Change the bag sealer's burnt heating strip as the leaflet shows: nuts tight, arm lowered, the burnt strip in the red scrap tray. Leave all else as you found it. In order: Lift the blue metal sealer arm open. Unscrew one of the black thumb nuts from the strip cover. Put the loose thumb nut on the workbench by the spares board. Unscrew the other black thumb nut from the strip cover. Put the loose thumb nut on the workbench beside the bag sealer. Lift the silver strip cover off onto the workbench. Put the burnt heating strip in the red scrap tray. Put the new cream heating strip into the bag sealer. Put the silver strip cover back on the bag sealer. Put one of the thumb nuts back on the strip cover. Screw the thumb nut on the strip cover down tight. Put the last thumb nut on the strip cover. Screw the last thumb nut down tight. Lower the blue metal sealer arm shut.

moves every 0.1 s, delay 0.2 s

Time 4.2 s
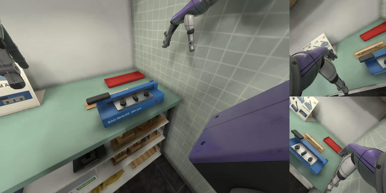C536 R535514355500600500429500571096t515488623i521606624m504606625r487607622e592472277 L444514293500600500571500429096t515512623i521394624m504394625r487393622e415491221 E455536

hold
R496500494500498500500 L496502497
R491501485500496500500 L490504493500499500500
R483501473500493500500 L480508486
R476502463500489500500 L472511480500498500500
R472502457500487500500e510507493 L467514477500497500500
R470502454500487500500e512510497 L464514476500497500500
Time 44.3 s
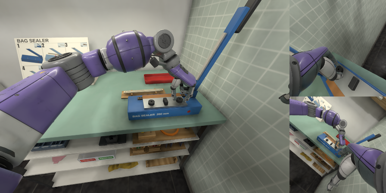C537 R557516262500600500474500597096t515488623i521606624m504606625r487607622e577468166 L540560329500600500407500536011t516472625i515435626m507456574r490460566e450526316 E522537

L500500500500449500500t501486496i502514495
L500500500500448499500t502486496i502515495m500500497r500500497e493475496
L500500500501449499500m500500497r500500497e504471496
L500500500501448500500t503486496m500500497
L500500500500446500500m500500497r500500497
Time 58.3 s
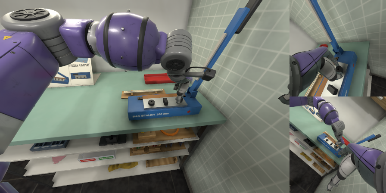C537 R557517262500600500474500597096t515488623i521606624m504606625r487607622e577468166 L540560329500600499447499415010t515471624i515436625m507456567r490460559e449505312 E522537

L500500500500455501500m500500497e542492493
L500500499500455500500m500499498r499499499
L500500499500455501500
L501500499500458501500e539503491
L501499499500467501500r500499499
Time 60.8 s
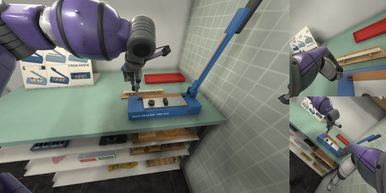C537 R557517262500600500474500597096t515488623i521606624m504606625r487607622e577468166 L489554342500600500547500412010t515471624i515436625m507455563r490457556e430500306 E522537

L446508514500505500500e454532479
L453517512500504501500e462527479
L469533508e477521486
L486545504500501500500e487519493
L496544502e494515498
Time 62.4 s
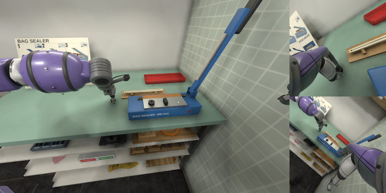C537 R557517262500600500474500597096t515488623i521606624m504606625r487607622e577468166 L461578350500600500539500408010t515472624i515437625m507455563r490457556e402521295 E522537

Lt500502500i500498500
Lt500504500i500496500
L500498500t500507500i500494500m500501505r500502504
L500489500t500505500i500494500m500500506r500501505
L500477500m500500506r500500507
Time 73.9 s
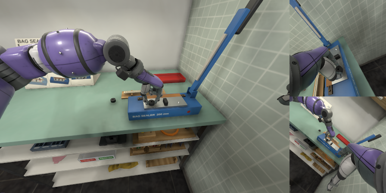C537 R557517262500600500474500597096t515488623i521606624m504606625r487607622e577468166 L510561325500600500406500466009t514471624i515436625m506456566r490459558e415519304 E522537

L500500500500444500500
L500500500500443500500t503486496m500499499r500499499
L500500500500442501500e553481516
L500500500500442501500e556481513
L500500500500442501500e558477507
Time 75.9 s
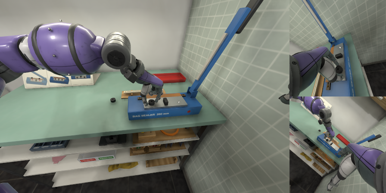C537 R557516262500600500474500597096t515488623i521606624m504606625r487607622e577467166 L510560325499600501408499461019t515477625i515429626m507457570r490459565e415513303 E522537

L500501501499548499500i500508500
L501500500500536499500t500495500
L500500499500515500500t500496499i501507498
L499500500500482501500t501490497i502511496m500500497r500500497
L500500500500457501500t500487496i502514495
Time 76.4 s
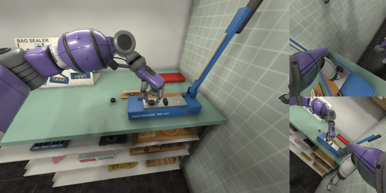C537 R557516262500600500474500597096t515488623i521606624m504606625r487607622e577468166 L510560325500600500406500535011t515473625i515436626m507457574r490460566e421521308 E522537

L500500500500449500500t501486496i502514496m500500497
L500500500500449499500t502486496i502515495m500500497r500500497e486487490
L500499500501451499500m500500497
L500500500501451499500m500500497r500500497
L500500500500450500500t503487496m500500497r500499497e517493509
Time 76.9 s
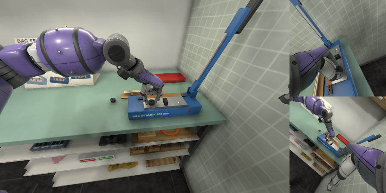C537 R557516262500600500474500597096t515488623i521606624m504606625r487607622e577468166 L510561325499600499407499462009t514471624i515436625m507456570r490459562e415518304 E522537

L500500500500446500500
L500500500501443500500m500500497r500499497
L500499499501441500500e551482516
L500499499500443501500m500500497r500499498e555480512
L501500499500442501500e559475506
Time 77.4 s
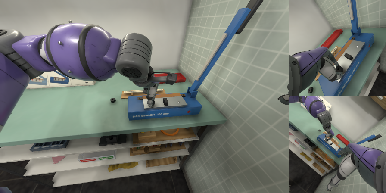C537 R557517262500600500474500597096t515488623i521606624m504606625r487607622e577468166 L510561325501600499477500403010t514471624i515436625m507456566r490458558e426513309 E522537

L501499499500448502500t501493498i501508498m500500499e550479502
L500499499501462502500t500499500i500501500m500500501r500501501e537482498
L500499499500488501500t500501500i500499500e513483495
L500499499500522500500t501502500i500499500
L500500500500547500500t501502500i500499500m500500501
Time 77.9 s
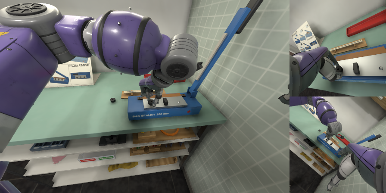C537 R557516262500600500474500597096t515488623i521606624m504606625r487607622e577468166 L510561325500600500557500418011t514472624i515435626m507456564r490458557e450503311 E522537

L500500500500557500500t500503500i500499500
L500500500500559500500t500504500i500497499
L500499500500559500500t500503500
L499500500500557499500i500497500m500500504r500501503e451521485
L499500500500554499500m499500506r500501506
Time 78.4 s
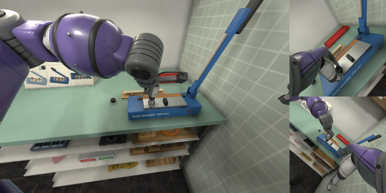C537 R557517262500600500474500597096t515488623i521606624m504606625r487607622e577468166 L510561325499600500475499403016t514475624i515432625m507456565r490459557e431505309 E522537

L499500500500551499500m499500506
L500500501499549499500m500500502r500500505
L500500501499549499500i500502500m500500504r500500504
L500500501499549499500t500496501i500506500e507520507
L500500501499552499500i500506500
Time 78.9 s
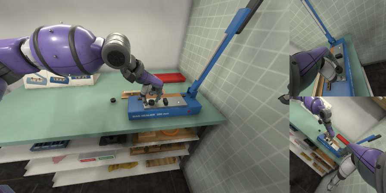C537 R557517262500600500474500597096t515488623i521606624m504606625r487607622e577468166 L510561325499600500407499463019t514477624i515429626m506457571r490460564e414515303 E522537

L501500500499546499500t500496500i500506499
L501500500500535499500t500494500i500505500
L500500500500508500500t501495499i501505499
L500500500500475501500t501490498i502509498m500500498r500500498
L500500500500454501500t501485495i503514495m500500497r500500497
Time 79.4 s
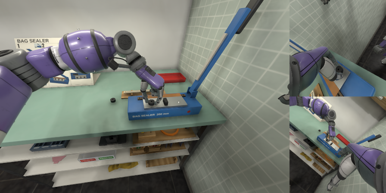C537 R557517262500600500474500597096t515488623i521606624m504606625r487607622e577468166 L510560325501600500407501536012t515473625i515435626m506457574r490460566e421522308 E522537

L500500500500449500500i502514495m500500497e480486488
L500500500500450499500t502485496i501515495m500500497r500500497
L500500500501451499500t503485496m500500497r500500497
L500500499501449500500m500500497e509494505
L500500500500447500500m500500497r500499497
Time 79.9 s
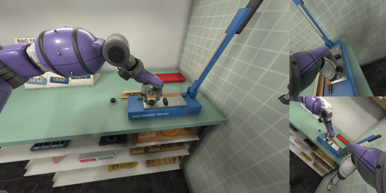C537 R557517262500600500474500597096t515488623i521606624m504606625r487607622e577468166 L510561325500600499409500459009t513471624i515437625m506456570r490460562e414518304 E522537

L500500500500444500500
L500500500500442501500t504486496m500500497r500499497e545483517
L500500500500441501500e555476514
L500500499501441501500m500500497r500499498
L500500499501442501500t503487496i502513496r500499498e556480506
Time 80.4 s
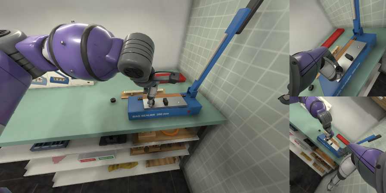C537 R557517262500600500474500597096t515488623i521606624m504606625r487607622e577468166 L510561325501600499483499401009t514471624i515436625m507456566r490458558e427513309 E522537

L501500499500452502500t501494499i501506499m500500499r500500499e547477500
L501499499500467502500t499500500i501500500m500500502r500501501e533479496
L500499499500482501500t500501500i500499500m500500502
Lt501502500i500499500
Lt501503500i500499500
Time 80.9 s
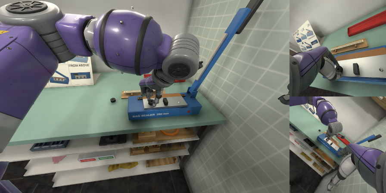C537 R557517262500600500474500597096t515488623i521606624m504606625r487607622e577468166 L510560325500600500560500420011t513471624i516434626m507456565r490458557e451502311 E522537

Lt501504500i500497500
Lt500504500i499496499m500501503r500501504
Lm500500506r500501506
Li500498500m500500506
L500500500500516500500m500500502r500500504e486496498
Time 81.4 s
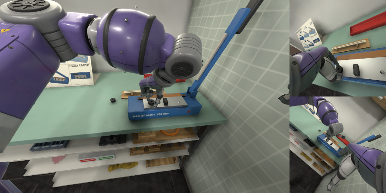C537 R557517262500600500474500597096t515488623i521606624m504606625r487607622e577468166 L510560325500600500562500421017t514476624i515430625m507457567r490459560e452502311 E522537

L500500500500539500500t501500500m500500502r500500503
L499500500500554500500i500501500m499500502
L499500500500557500500
L500500500500559499500m500499502
L500500500500558499500
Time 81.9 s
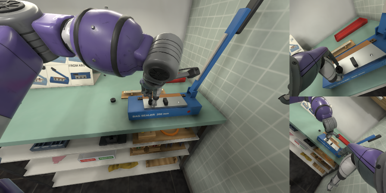C537 R557517262500600500474500597096t515488623i521606624m504606625r487607622e577468166 L510560325499600500510500401018t515477624i515429625m506457573r490460566e441502310 E522537

L499500500500557499500
L499500500500553499500
L500499501500551499500
L500500501499549499500
L500500501499548499500t500498500i500503500
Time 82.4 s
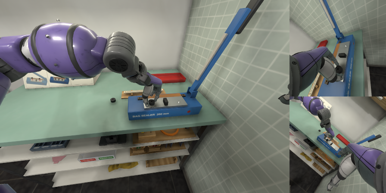C537 R557516262500600500474500597096t515488623i521606624m504606625r487607622e577468166 L510561325499600500421499438019t515477624i515429625m507456574r490460566e417513304 E522537

L500500501499550499500t500496500i500505500
L501500501500551499500t500496500i500505500
L501500500500542499500t500496500i500505500
L501500500500530500500t500496500i500505500
L500500500500498501500t500499500i500502500
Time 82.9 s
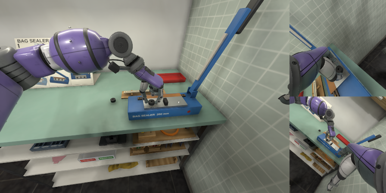C537 R557516262500600500474500597096t515488623i521606624m504606625r487607622e577468166 L510560325500600500402500521013t515473624i515434626m507456574r490460566e418521306 E522537

L500501500500467501500t500494498i501507498m500500498r500500499
L499500500500451500500t500488496i502512496m500500497r500500497
L500500500500449499500t501487496i502513495
L500500500500450499500t502487497i502515496m500500497r500500497
L500500499500449500500i502514496m500500497r500500497
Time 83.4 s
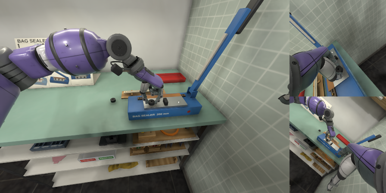C537 R557517262500600500474500597096t515488623i521606624m504606625r487607622e577468166 L510561325499600500401499489010t514471624i516436625m507456572r490460564e416521305 E522537

L500500499501450500500t503487497m500500497
L500500500501445500500m500500497r500499497
L500500500501442500500
L501500500500442500500m500500497r500499497
L501500500500442501500e555480514
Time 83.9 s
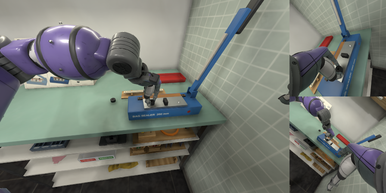C537 R557517262500600500474500597096t515488623i521606624m504606625r487607622e577468166 L510561325500600499450499413010t514471624i516436626m507456568r490459560e419515306 E522537

L501500499500441501500m500500497r500499498e558476509
L500500499501444502500t502490498i501511497e554475503
L500500499501456502500t501497499i500504499m500500501r500500501e541476498
L500499499501475501500t500501500i500499500e524480495
L500499500500509500500t500501500i500499500
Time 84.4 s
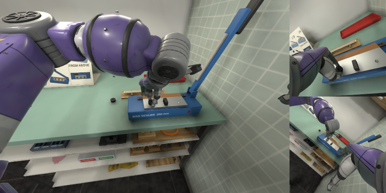C537 R557517262500600500474501597096t515488623i521606624m504606625r487607622e577468166 L510561325501600499547499412010t514471624i516436626m507456564r490458557e445506312 E522537

L500500500500540500500t500502500i500499500
L499500500500556500500t500503500i500499500
L500500500500557500500t500505500i501496500
L500500500500559500500e444518488
L500500500500558500500t500502500i500497500m500500502r500501502
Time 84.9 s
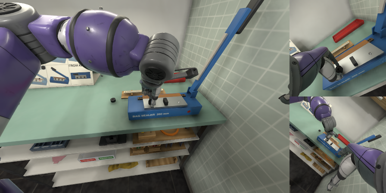C537 R557516262500600500474500597096t515488623i521606624m504606625r487607622e577468166 L510560325500600499504499400015t514474624i515432626m507456566r490458558e439503310 E522537

L499499500500556499500m500501505r500501505e457519485
L499499500500553499500t501500500m499500506r500501505
L500500501500550499500m499500505r500501505
L500500501500550499500m500500503
L500500502499549499500t500496500i499506499m500500502r500500503
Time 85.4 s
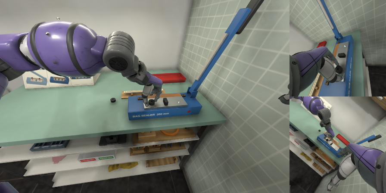C537 R557516262500600500474500597096t515488623i521606624m504606625r487607622e577468166 L510560325498600500419499442019t514477624i516429626m506456571r490459563e417512304 E522537

L500500501499550499500e513523511
L501500500499550499500i500506500m500500501
L500500500499539499500t500497500i500504500
L500499500500520499500t500497500i500504500
L500500500500488500500t500499500i500503499e493496496
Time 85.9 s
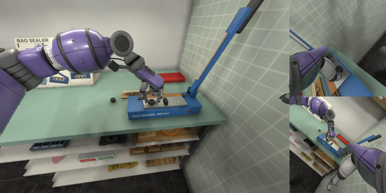C537 R557516262500600500474500597096t515488623i521606624m504606625r487607622e577468166 L510560325500600500403500526013t515473624i515434626m506457574r490460566e419521307 E522537

L500501500500461501500t500494499i501508498m500500498r500500498
L500500500500450501500t501488497i502513496m500500497r500500497
L500500500501450500500t502487496i502513496m500500497e485484489
L500500500501450500500t503486496i502515495m500500497r500500497
L499500500500450499500i502514496m500500497r500500497e504492501
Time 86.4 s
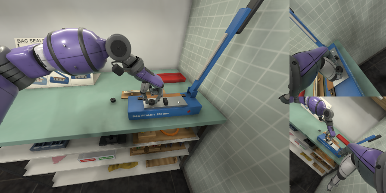C537 R557516262500600500474500597096t515488623i521606624m504606625r487607622e577468166 L510560325499600499401499483010t514472624i515436625m507456572r490460564e416520305 E522537

L500500500500448499500m500500497
L500500500501445500500m500500497r500500497
L500500499501443501500
L500500499501441501500m500500497r500499497e551480516
L500500500501441501500
